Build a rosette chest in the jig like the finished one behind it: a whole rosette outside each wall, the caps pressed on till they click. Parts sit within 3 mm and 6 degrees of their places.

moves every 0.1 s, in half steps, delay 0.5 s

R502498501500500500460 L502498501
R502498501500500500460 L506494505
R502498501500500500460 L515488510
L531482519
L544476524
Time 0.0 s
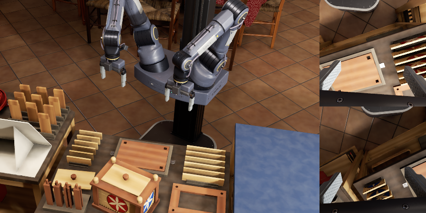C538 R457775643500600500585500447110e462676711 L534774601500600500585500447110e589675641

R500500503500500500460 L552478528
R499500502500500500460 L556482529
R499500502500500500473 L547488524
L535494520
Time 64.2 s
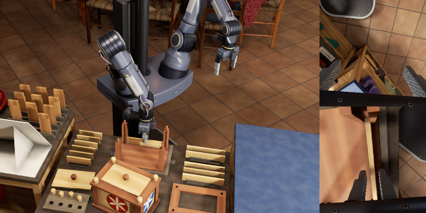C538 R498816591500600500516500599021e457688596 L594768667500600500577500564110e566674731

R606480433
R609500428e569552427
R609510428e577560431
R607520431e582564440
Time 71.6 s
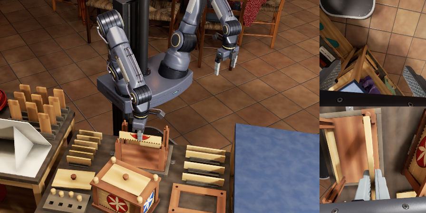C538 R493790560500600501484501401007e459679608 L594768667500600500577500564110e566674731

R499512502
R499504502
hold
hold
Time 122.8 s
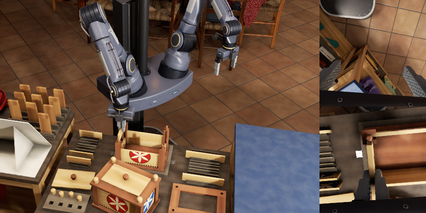C538 R471796580500600500599500484007e441678620 L594768667500600500577500564110e566674731

R500564503
R499550502
R499532502
R499516502
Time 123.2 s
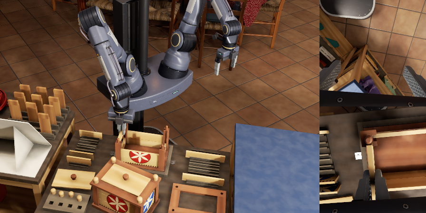C538 R471804580500600501599500484007e440682612 L594768667500600500577500564110e566674731

hold
hold
hold
R499500502500500500514
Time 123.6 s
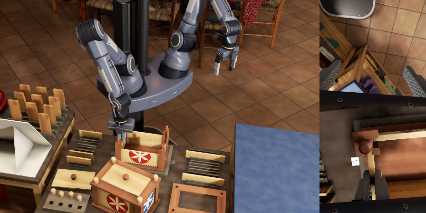C538 R471816580500600501599500484007e440688601 L594768666500600500577500564110e566674731

hold
hold
hold
hold
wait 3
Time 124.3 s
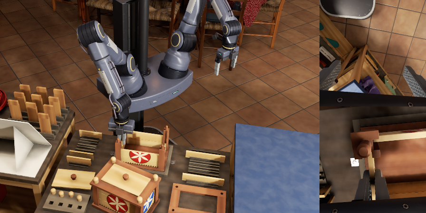C538 R471816580500600500599500484007e441688601 L594768667500600500577500564110e566674731

R499484502
R499468502
R500452503
R497444500500496500500
R479456494500480500500
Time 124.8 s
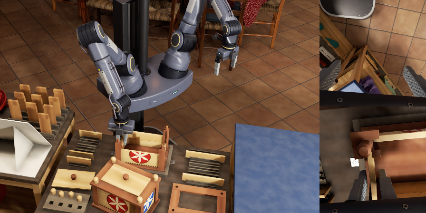C538 R471816580500600500599500484021e441689601 L594768667500600500577500564110e566674731

R457474487500462500500
R438496479500442500500e475502516
R427510473500428500500
R418520472500424500500
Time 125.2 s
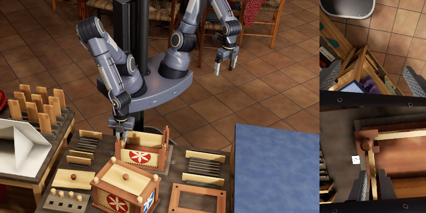C538 R471809580500600500599500484021e440683609 L594768667500600500577500564110e566674731

R418524472500424500500
R418528472500420500500
R421528471500422500500
R420530473499424502500e448538492
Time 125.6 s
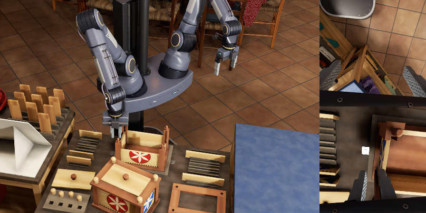C538 R461805576500600500599500516021e435683613 L594768667500600500577500564110e566674731

R420530473497422500500
R429526477498430499500
R440520479500442500500
R458514485499458502500
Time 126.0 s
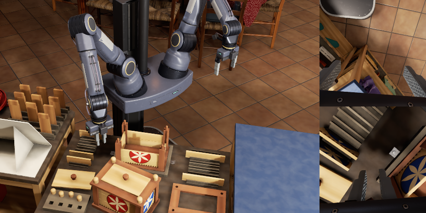C538 R444810570501600501575499566021e427688611 L594768667500600500577500564110e566674731

R473510492499472502500
R488504499
hold
hold
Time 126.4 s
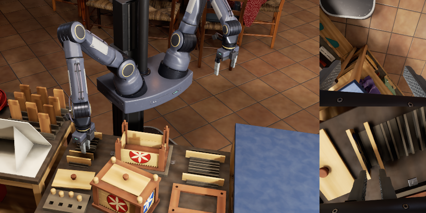C538 R429817564501600500532499595021e416697610 L594768667500600500577500564110e566674731

hold
R500514500
R500532500
R502544501
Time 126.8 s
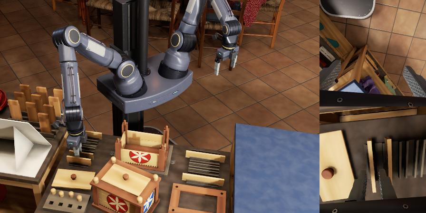C538 R424819562500600500516500599021e414699610 L594768667500600500577500564110e566674731

R502544501
R502534501
R499522502
hold
hold
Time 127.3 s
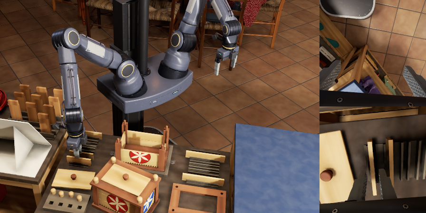C538 R424823562500600500516500599021e413703607 L594768667500600500577500564110e566674731

hold
R500498503500500500479
hold
hold
